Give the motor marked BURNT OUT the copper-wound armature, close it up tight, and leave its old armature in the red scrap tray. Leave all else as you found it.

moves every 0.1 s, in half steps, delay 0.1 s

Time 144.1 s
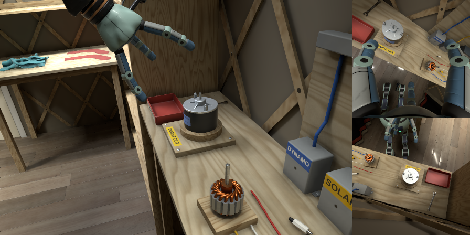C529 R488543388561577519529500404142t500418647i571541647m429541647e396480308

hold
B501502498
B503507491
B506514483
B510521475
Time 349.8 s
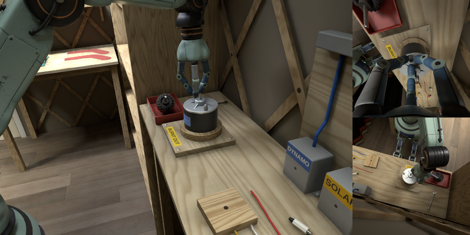C529 R510577431502599490596495472013t500485647i513507646m487507646e440504383

R500500500497384510500
R500500500497384512500
R500500500497384512500
R500500500497386512500
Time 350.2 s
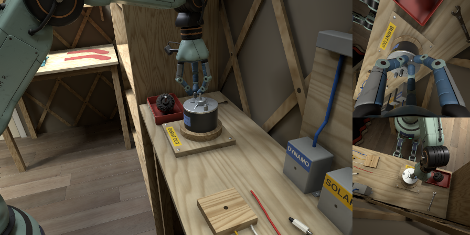C529 R510577431503599490583504556015t500485647i513508646m487508647e440504383

R500500500497384512500
R500500500497384510500
R500500500497384510500
R500500500497386512500
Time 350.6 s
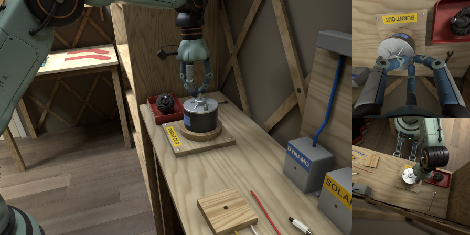C529 R510577431503599490511510599015t500485647i513508646m487508647e440504383

R500500500497386512500
R500500500497384510500
R500500500497384510500
R500500500497384512500
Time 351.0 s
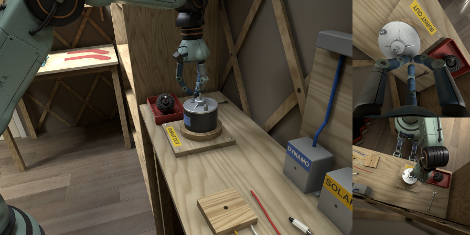C529 R510577431503599490439510579015t500485647i513508646m487508647e440504383

R500502500497384512500
R500504500497384510500
R500508500497392510500
R500512500498432506500
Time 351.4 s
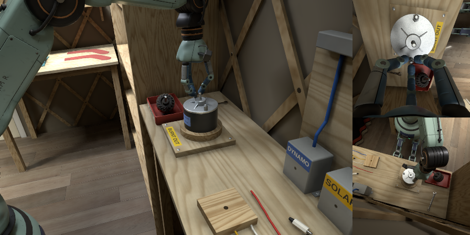C529 R510578431503599490400502494015t500485647i513508646m487508647e441504383

R500512500500476502500
hold
R500502500500500500500
hold
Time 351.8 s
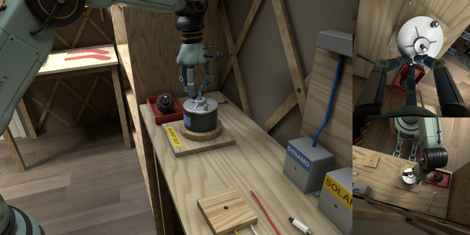C529 R510580431502599490403500474015t500485647i513508646m487508647e441505383

hold
R500498500t500505500i496498500m505497500
hold
R500498500t500505500i496497500m505497500
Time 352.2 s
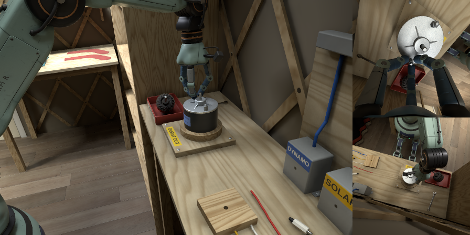C529 R510580431503599490403500474009t500488647i511506647m489507647e441505383

Rt500500499i496497500m501499499
Rt500503498i497498498m504497497
R500500500500508498500t500507496i492496495m510494494
R500500500502548494500t500509496i490495494m512493494
R500500500503592492500
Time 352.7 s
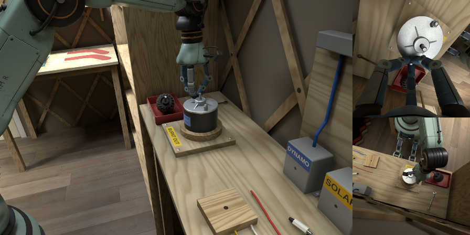C529 R510580431503599490402501481006t500489646i509505646m491506647e440504383

R500500500503612490500i490495494m511493494
R500500500503614490500t500510495i489494493m512492492
R500500500503614488500i487493492m513491491
R500500500503614488500t500511495m514491491
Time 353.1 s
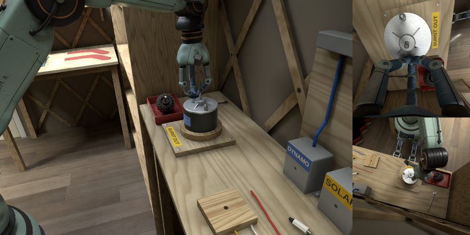C529 R510580431503599490419508559005t500489646i509505646m491506647e440504383

R500500500503618490500
R500500500503616490500m513491492
R500500500503616490500
R500500500503616488500
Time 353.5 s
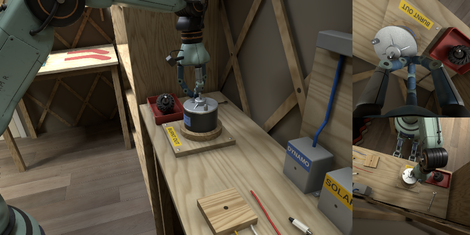C529 R510580431503599490494510599005t500489647i509505646m491506647e441504383

R500500500503616488500
R500500500503614490500
R500500500503616490500
R500500498503616490500
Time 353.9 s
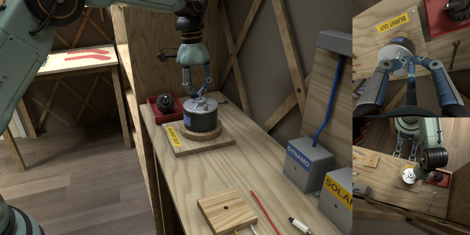C529 R510580431502599490572505569005t500490647i509505646m491506647e441505383

R500500498503616488500
R500500500503616488500
R500500500503616488500
R500500500503614490500
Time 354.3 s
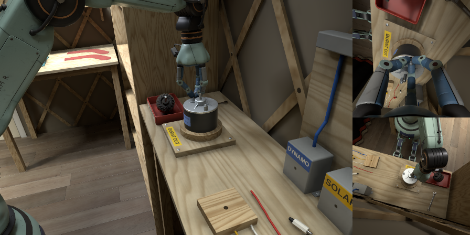C529 R510580431503599490599496489005t500490646i509505646m491506647e441504383

R500500500503616490500
R500500498503616488500m514490491
R500500498503616488500
R500500500503616488500
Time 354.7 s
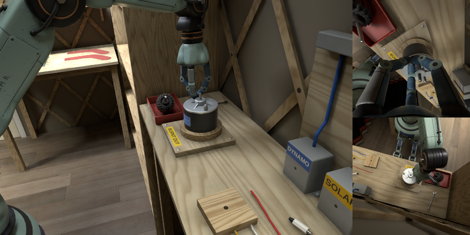C529 R510580431503599490555490417005t500490646i509505646m491506647e441504383

R500500500503616490500
R500500500503608490500
R500500500500566494500
R500500500500526498500
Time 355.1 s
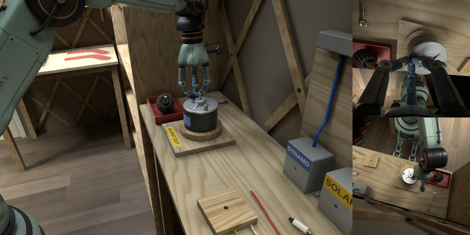C529 R510580431503599490479491403005t500490646i509505646m491506647e441505383

Rt500509495i488495493m511491492
Rt500507497i490496495m509492494
Rt500505497i493497496m507494495
R500496500t500502499i498499499m503498499
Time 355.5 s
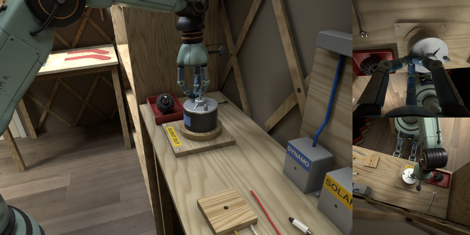C529 R510580431502599490474491404005t500490646i509506646m491506647e441505383

R500490500500492500500t500499500i501500500m500501500
R500486500498452504500t500497500i503501500m498502500
R498486500497408508500t500496500i504502500m497502500
R500494500497388510500i503501500m498501500
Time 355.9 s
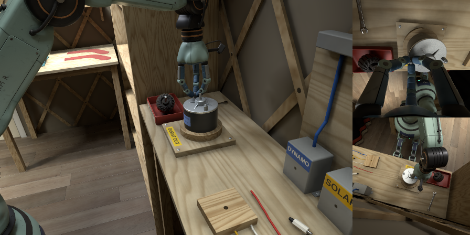C529 R510578431503599490498490401009t500487647i511506646m489507647e440504383

R500498500497384510500i502501500m497501500
R500500500497386512500m499500499
R500500498497386512500m499500499
R500502498497384512500
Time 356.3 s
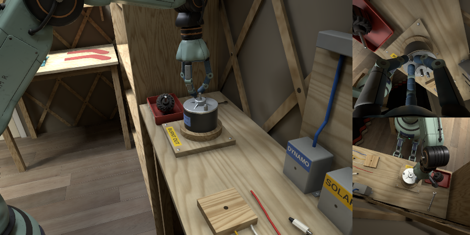C529 R510577431503599490567491427014t500485647i513507646m487508647e440504383

R500500500497384510500
R500500502497384510500
R500500500497384512500
R500500500497384512500
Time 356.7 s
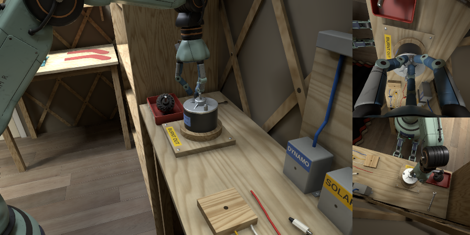C529 R510577431503599490599499515015t500485647i513507646m486508647e440504383

R500500500497384510500
R500500500497384510500
R500500500497384512500
R500500500497386512500
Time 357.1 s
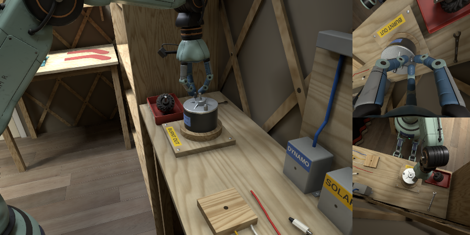C529 R510577431503599490551507585015t500485647i513507646m486508647e440504383

R500500500497386510500
R500500500497384510500
R500500500497386510500
R500500500497384510500
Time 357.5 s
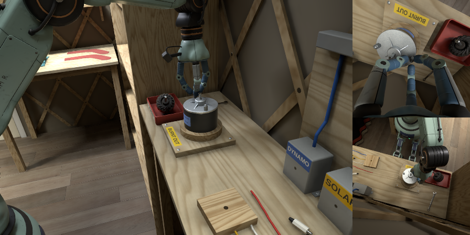C529 R510577431503599490479510597015t500485647i513507646m486508647e440504383

R500500500497384510500
R500500500495382512500
R500502500495384512500
R500506500497386510500
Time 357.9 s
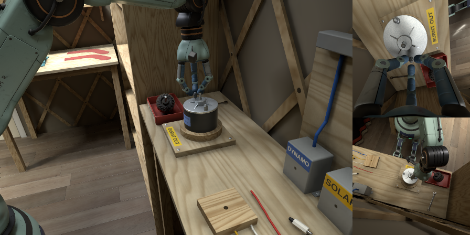C529 R510577431502599489407506536015t500485647i513507646m486508647e441504383

R500508500499392510500
R500510500500432506500
R500512500500476502500
hold
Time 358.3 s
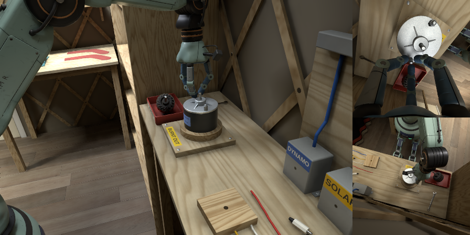C529 R510579431503599490403500474015t500485647i513507646m486508647e441504383

hold
hold
Rt500505500i496498500m504497500
hold
Rt500505500i496498500m504497500
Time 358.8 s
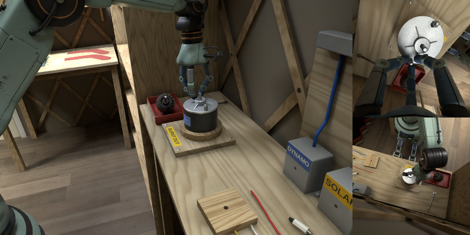C529 R510580431503599490403500474013t500486647i513507647m487508647e441504383

Rt500501500i495498500m505497500
Rt500503499i498499499m503499499
Rt500507496i493496495m508496495
Rt500511494i488493492m513493491
Rt500512494i486492492m514492491
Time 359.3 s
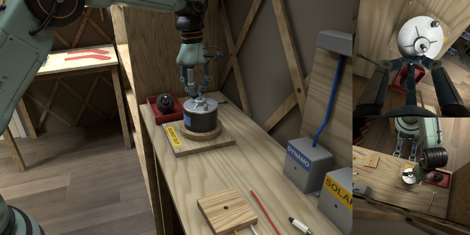C529 R510580431503599490403500474006t500489647i509505646m490505647e441504383

R500500500500526498500i487492492
R500500500500572494500m513492492
R500500500503604490500
R500500500503614488500i487493492
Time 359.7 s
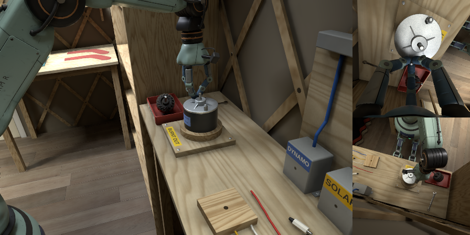C529 R510580431502599490400502499005t500490646i509505646m491505646e441505383

R500500500503614488500
R500500500503614490500
R500500500503616490500
R500500500503616490500
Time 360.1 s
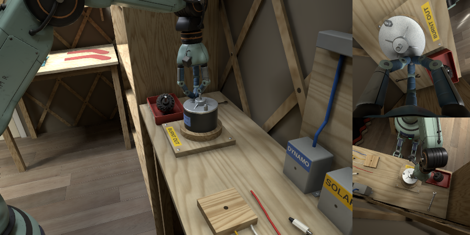C529 R510580431503599490443510581005t500490647i509505646m491506646e441504383

R500500500503618488500
R500500500503616488500
R500500500503616490500
R502500500503616490500
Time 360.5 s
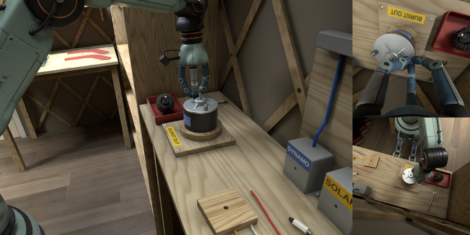C529 R510580431503599490526509596005t500490647i509505646m491506646e441504383

R502500500503616490500
R500500500503616488500
R500500500503616488500
R500500500503614488500m512491492
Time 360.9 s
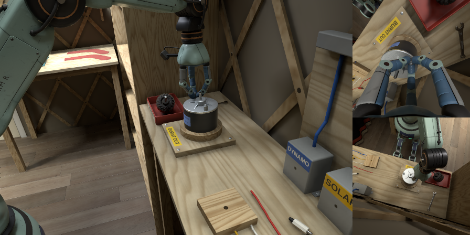C529 R510580431503599490591502542005t500490647i509505646m491506646e441505383

R500500500503616490500
R500500498503616490500
R500500498503616488500
R500500500503616488500
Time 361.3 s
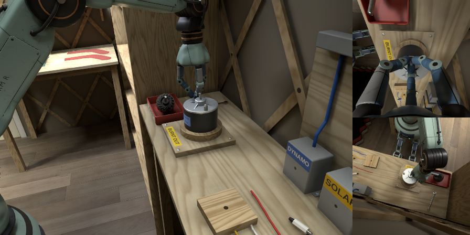C529 R510580431502599490590494458005t500490647i509505646m491505647e441504383

R500500500503616488500
R500500498503614490500
R500500498503616490500
R500500500503616488500
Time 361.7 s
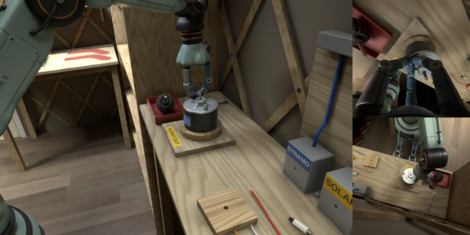C529 R510580431502599490526490404005t500490647i509505646m491505647e441505383

R500500500501592490500
R500500500500544496500
hold
Rt500507496i492495495m509493494
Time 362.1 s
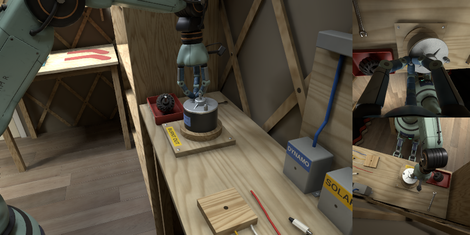C529 R510580431503599490474491404005t500490647i509505646m490505647e441505383

R500500500500500500500
hold
R500498500t500504498i496498498m505496497
R500492500t500500501i499500500m500500501
R500488500500474502500t500498500i502501500m498501500
R500486500498428506500t500496500i503502500m497502500
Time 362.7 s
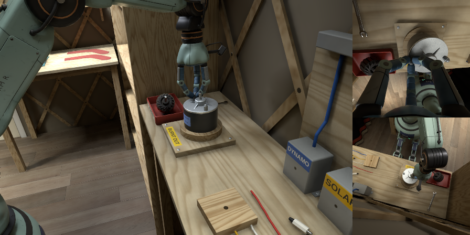C529 R510579431503599490481491402008t500488647i510506647m489506648e440504383

R500490500497396510500
R500496500497386512500i502501500
R500500498497384512500
R500500498497384510500
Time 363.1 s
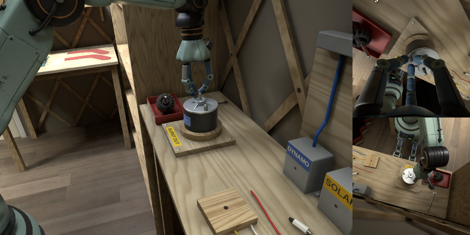C529 R510578431502599490559490420014t500485647i513507646m487507647e440504383

R500500500497384510500i501500500
R500500500497384512500
R500500500497386512500
R500500500497384510500
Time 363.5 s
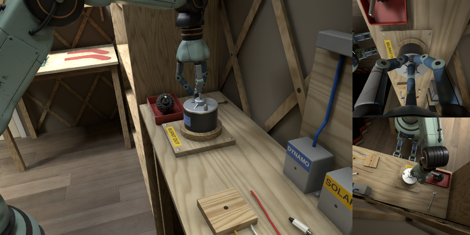C529 R510578431502599490600497494014t500485647i513507646m487507647e440504383

R500500500497384510500
R500500500497386512500
R500500500497384512500
R500500500497384510500
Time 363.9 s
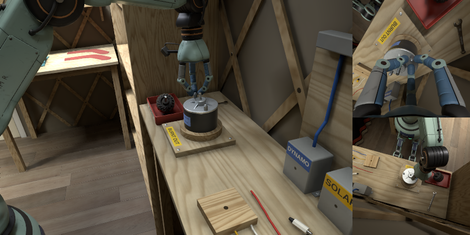C529 R510578431502599490569506572014t500485647i513507646m487507647e440504383

R500500500497384510500
R500500500497386510500
R500500500497386510500
R500500500495384510500
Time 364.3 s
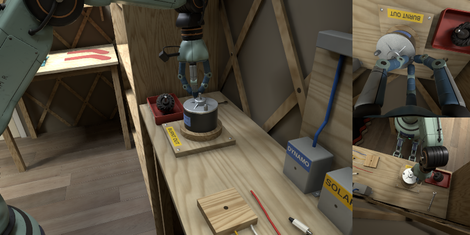C529 R510578431503599490500510600014t500485647i513507646m487507647e440504383

R500500500495386510500
R500500500497386512500
R500500500497384512500
R500500500497382510500
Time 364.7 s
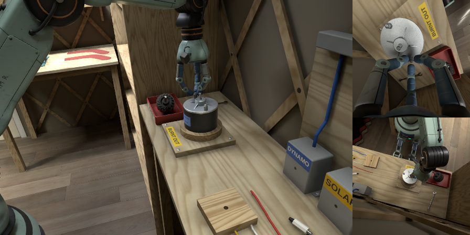C529 R510577431502599490417508555014t500485647i513507646m487507647e441504383

R500504502497384510500
R500508500497386510500
R500512500497410508500
R500510500498456504500
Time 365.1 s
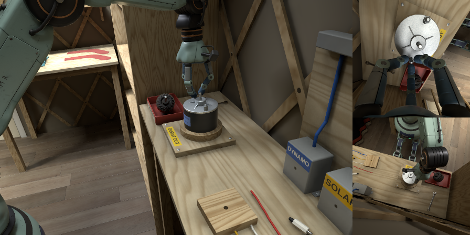C529 R510579431503599490402501479014t500485647i513507646m487507647e440504383

R500508500
hold
hold
hold
Rt500506499i496498500m505497499
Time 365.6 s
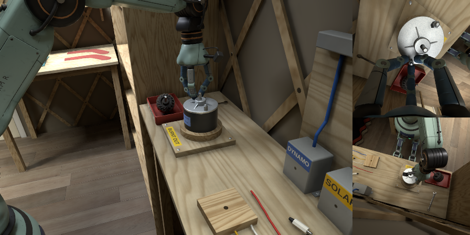C529 R510580431503599490403500474014t500485647i513507646m487507647e441505383

hold
Rt500505500i496498500m505497500
Rt500499500i496498500m500500499
Rt500502499i498499499m503498498
R500500500t500506497i493496496m509495495
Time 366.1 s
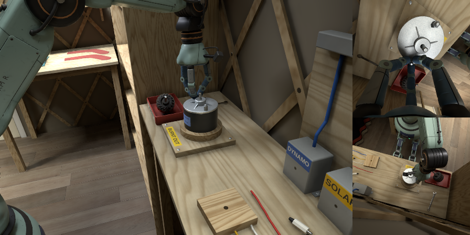C529 R510580431503599490403500474007t500489646i510505647m489506647e441504383

Rt500509496i491495494m512494494
Rm511494494
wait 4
R500498500502524498500
R500500500502570494500
R498500500503600490500
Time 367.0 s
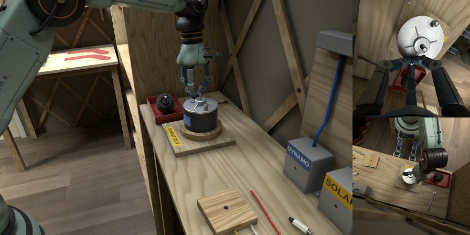C529 R510580431503599490401502488005t500490646i510505646m490506647e441504383

R498500500503610490500i490495494m510493494
R500500500503612490500t500509495i489494493m511492493
R500500500503612490500t500510495i488494493m512491493
R500498500503610490500t500510494i487494492m513491492
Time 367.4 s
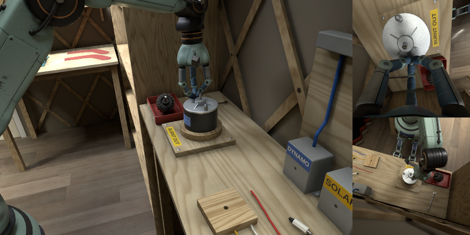C529 R510580431503599490424509565005t500490646i509505646m491506646e441504383

R500498500503610490500
R500500500503610490500
R500498500503614490500i487494493
R500498500503614490500
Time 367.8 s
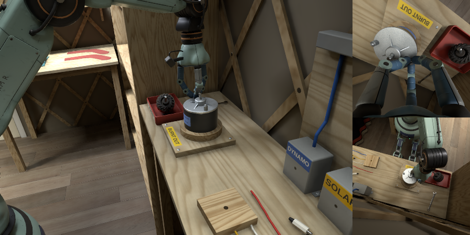C529 R510580431503599490487510599005t500490646i509505646m491505646e441504383

R500498500503612490500
R500498500503610490500
R500498500503612490500
R500498500503612488500
